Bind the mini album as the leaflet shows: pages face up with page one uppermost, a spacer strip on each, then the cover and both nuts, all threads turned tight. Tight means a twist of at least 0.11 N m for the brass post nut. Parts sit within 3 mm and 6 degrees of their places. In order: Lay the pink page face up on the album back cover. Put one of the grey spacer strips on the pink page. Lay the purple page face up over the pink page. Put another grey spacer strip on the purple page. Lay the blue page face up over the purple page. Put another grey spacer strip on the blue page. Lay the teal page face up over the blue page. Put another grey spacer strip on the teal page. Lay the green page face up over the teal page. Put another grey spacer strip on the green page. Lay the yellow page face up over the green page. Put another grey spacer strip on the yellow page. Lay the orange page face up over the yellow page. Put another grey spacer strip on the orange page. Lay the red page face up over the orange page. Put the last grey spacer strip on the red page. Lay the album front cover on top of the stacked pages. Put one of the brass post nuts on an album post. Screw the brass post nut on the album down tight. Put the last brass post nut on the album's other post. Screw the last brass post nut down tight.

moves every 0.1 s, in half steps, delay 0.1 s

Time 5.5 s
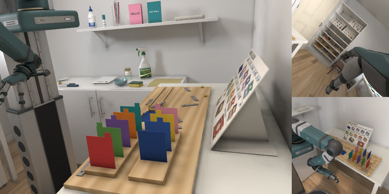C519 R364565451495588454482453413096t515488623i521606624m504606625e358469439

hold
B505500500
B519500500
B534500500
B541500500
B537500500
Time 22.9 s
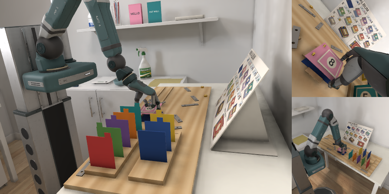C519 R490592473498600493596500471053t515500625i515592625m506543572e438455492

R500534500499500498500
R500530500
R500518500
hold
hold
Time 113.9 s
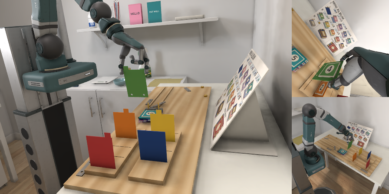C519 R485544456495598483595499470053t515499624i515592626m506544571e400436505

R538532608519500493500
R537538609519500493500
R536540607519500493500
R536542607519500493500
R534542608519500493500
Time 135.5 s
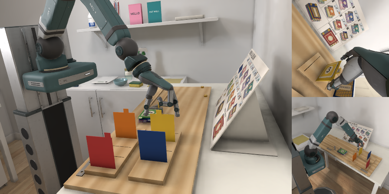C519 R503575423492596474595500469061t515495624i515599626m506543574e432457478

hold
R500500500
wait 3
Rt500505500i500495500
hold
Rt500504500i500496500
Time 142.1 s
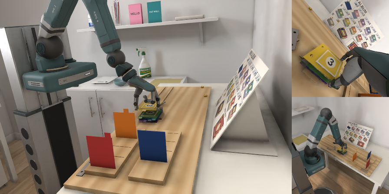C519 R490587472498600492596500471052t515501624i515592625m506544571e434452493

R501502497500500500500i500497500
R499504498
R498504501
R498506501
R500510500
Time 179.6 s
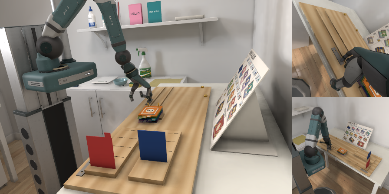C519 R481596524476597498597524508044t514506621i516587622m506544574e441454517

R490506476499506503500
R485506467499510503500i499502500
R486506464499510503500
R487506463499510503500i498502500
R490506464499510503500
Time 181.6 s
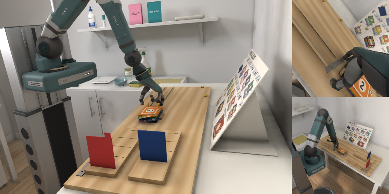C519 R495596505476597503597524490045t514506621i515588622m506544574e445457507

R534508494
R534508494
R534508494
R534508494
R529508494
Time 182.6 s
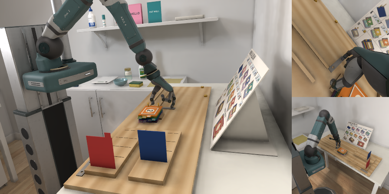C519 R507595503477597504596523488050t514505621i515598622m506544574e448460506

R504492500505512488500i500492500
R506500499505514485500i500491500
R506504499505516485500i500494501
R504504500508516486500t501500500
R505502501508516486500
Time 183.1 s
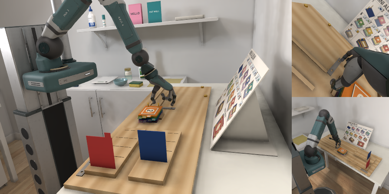C519 R509595503488599510596514477046t514506621i515589622m506544574e447460506

R505502501507514484500t499500500
R504504500507512484500t499500500
R503506501506512487500
R503508501506510490500
R503506501503506493500
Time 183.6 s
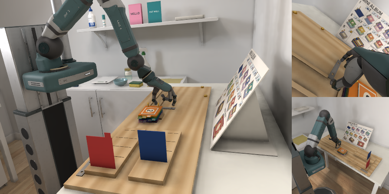C519 R511596504503599517594503466045t513506621i515588622m506544574e449462505

hold
hold
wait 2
R506508499500502500500
R511514498503502501500
R509518499
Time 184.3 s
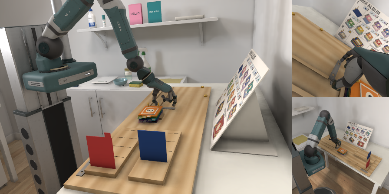C519 R511597504504598517594502465045t514506621i515588622m506544574e450462505

R504518500
R502512499
R500510500500500500500t502502498i500496494
Rt502506491i500495492
R498510501t501506492i500496494
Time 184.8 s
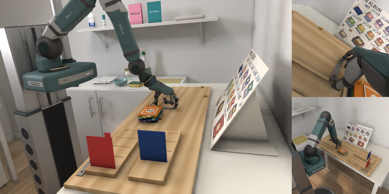C519 R513600504505598518593502464044t515506620i515586619m506544574e452465505

Rt500504501i500496503m500500499
Rt500506504i501490505m500500497
Rt500507504i501489504
Rt500508500i501489499m500500497
Rt500508498m500500497
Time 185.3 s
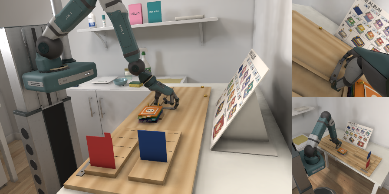C519 R513600503506598518593501464042t515508619i515587620m506544572e452465505

Rm500500497
R498508504498494504500t500508498m500500497
R499508505493488504500m500500497
R499508505490482506500
R500508507486478508500t498506498m500500497
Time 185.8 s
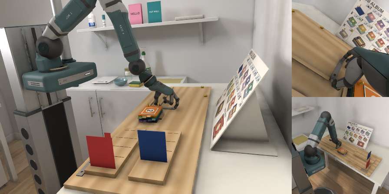C519 R512600504504599516595502467042t516510619i514589618m506544567e452465505

R500508507488480507500
R499508505490484506500
R499500505m500501498
R499490505498496504500
R498472504
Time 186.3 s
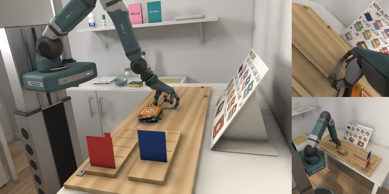C519 R512600504499600507598503481042t516509618i514588618m506544564e452465506

R493454497500500500500
R473444481501504497500
R449444465500510496500
R433450454499514494500
R433460454499514494500
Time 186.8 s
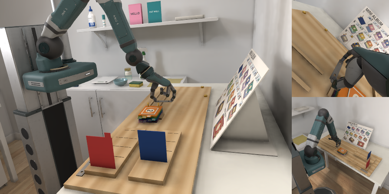C519 R505588500501600506597501477042t515509618i515588618m506545563e440453504

R449486465500512496500
R471510478
R488516488
hold
R499500498500500500500
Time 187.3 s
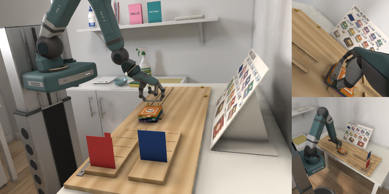C519 R496586493504600506595498470042t515509618i515588618m506545563e437451502

hold
hold
R501500497
R502502496499498505500
R505504497497494511500
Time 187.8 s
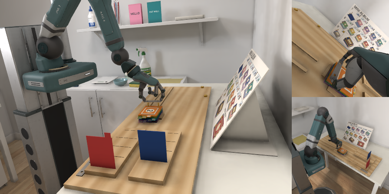C519 R496586493504600505595498470042t515509618i515588618m506545563e437451502

R503506498499496510500
R502506499
R499506498
R500506500
R500508500
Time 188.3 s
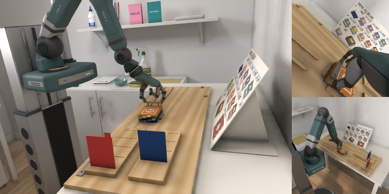C519 R497587492498600505596503472042t515509618i515588618m506545563e438452501

R498508501
R500508500
R500510500
R500510500
R500510500
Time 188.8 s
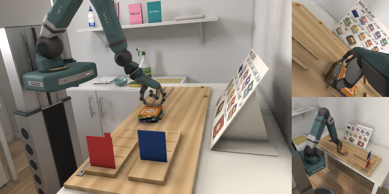C519 R497589493498600505596503472042t515509618i515588618m506545563e439453501

R500510500
R500508500
R500504500
hold
hold
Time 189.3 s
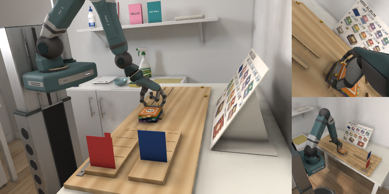C519 R497592493498600505596503472042t515509618i515588618m506545563e441455501

hold
Rt499503500i501494500
R500498500t500499500i500501500
R500494500t500499503i500503503
R500490500t501500502i500501502
R500486500t500497504i500502505m500499504
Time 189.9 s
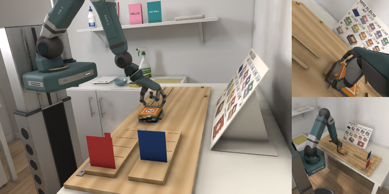C519 R497591493498600505596503472045t515508620i515591620m506545563e441455501

R497484495t497494504i500503505m500498507
R488486477495500499500t497488503i500506504m500498507
R480486454490500499500t500490501i500506501m500500506
R470484427487502498500t503494500m500501505
R464480408482502497500t502497500
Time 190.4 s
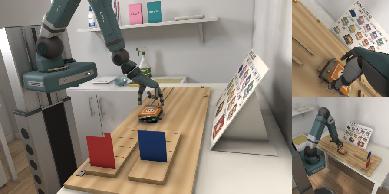C519 R493587484499600499596500472060t515496624i515598625m506543572e435451498

R459478399480502498500
R456478396478504499500
R455478394478504502500
R456480391476504503500
R456478391477504504500
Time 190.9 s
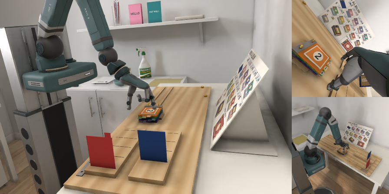C519 R484581460500598483595495470062t515494624i515599625m506544574e428448491

R455478389477504504500
R456478391475504505500
R456480391476502507500
R454480392477502509500
R454480392476502510500
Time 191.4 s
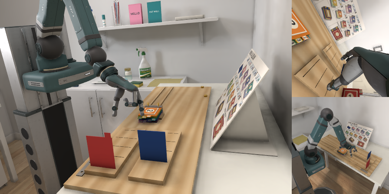C519 R472575430494592462595493469062t515494624i515599625m506544574e420447482

R454478392476502510500
R456480391477502512500
R454480392478500513500
R456482396479500515500
R462496409481500511500
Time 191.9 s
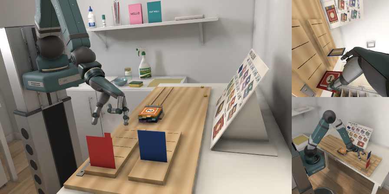C519 R462570405486583446595496469062t515494624i515599625m506544574e416449475

R469514428485500509500
R482532457
R493540484497500502500
R496528498
R498512501
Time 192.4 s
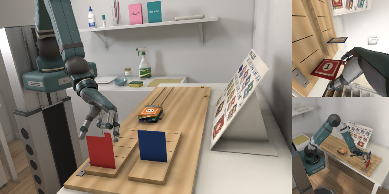C519 R457576393481577439595499469062t515494624i515599625m506544574e416455466

hold
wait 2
R501498502
hold
R501498502
hold
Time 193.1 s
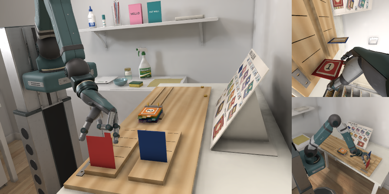C519 R457576393481577439595499469062t515494624i515599625m506544574e417455465

hold
Rt500506500i500494500
hold
Rt500506500i500495500
Rt500505499i500496499
Rt500503501i500497501
Ri500497501m500500498
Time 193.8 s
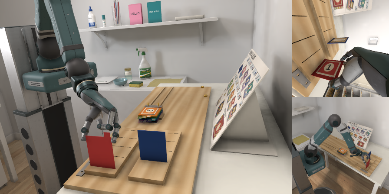C519 R457576393481577439595499469053t516501624i515593625m506544574e417455465

hold
Rt500502500m500500498
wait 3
Ri500498500m500500499
Rt500501500i500499500m500500499
Rt500499500i500501500m500500501
Rt500497500i500503500m500500501
Rt500495500i500505500
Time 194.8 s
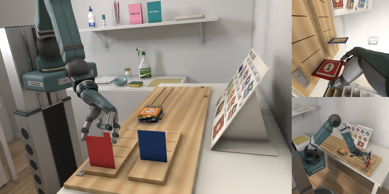C519 R457576393481577439595499469054t515499624i515594625m506544571e417455465

hold
Rm500500501
Ri500501500m500500502
hold
hold
Rm500500501
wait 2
Rt500506500i500495500
hold
Rt500505500i500495500
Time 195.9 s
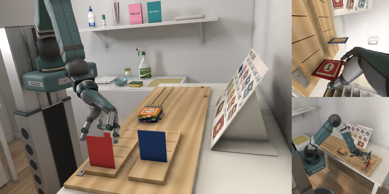C519 R457576393481577439595499469056t515498624i515595626m506544574e417455465

Rt500504499i500495499
Rt500503500i501498500
Ri500499501m500500498
hold
Rt500505500i500494500m500500497
Ri500494500
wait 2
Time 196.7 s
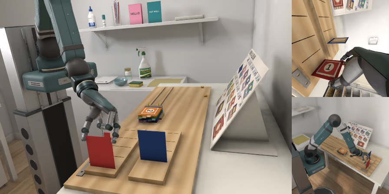C519 R457576393481577439595499469052t516501624i515592625m506544571e417455465

hold
R498500497501500502500
R496496493504500502500
R497482495
R499466498
R499442503
R503428510502500499500
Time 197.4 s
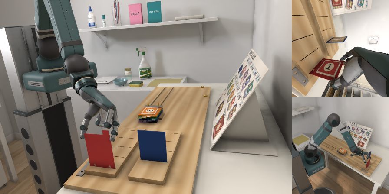C519 R457573392480578440595500469052t516501624i515593625m506544571e415453467

R515436537509502495500
R528458570514502489500
R535480591518502487500
R538492599520502486500
R539498600520500486500
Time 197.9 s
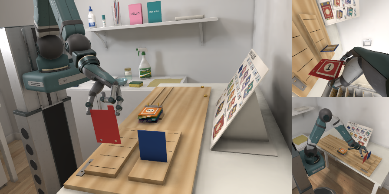C519 R462560405485583447595497468052t516501624i515593625m506544571e410444481

R540500602521500488500
R542500603521500488500
R542500603522500489500
R542500603522498489500
R542500603523498491500
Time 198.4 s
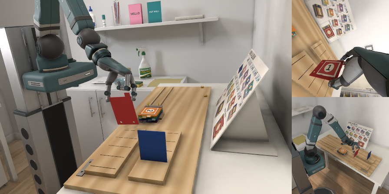C519 R471560431495592462594492467052t516501624i515593625m506544571e409440492

R544500604523498491500
R545500603521496492500
R544500604522496494500
R545500606523496496500
R545500606523496496500
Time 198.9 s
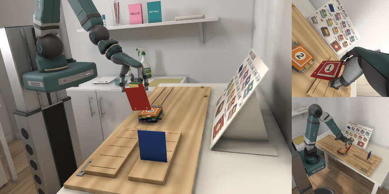C519 R482560457502598480594492468052t516501624i515593625m506544571e409438500

R545500606521496497500
R545500606522496498500
R546500608523496500500
R546502608522498501500
R542506603521498499500t497499499i500501498m500500503
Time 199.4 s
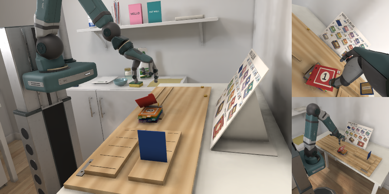C519 R492560483503600499595496470046t516505624i515588626m506544571e411438505

R528518570514498501500
R512516532i500501499
Rt500499500m500500501
Rt501500500
R500500500500500500500i500499498
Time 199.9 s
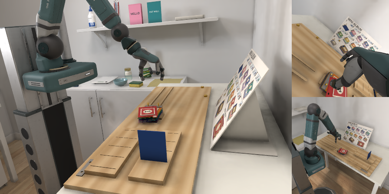C519 R498562497503600508596500471047t513504623i515589624m506544574e416440507

R496508493496496500500t502504494i500495492
R492518486491492501500t501505493
R486530480485486502500t501504495i500499498
R482542474479480501500t499500499i500500499
R479550468475476501500t499500498i500500499
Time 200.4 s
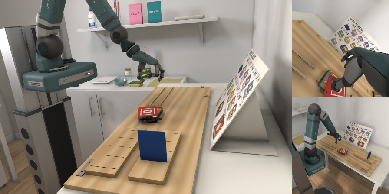C519 R496565495502600503597499476040t515509617i515584617m506544574e418440506

R478552467475476501500
R479554468476478503500t501500499
R479560473479480503500t501500500
R486560480485486502500
R494554490t500499501i500502503
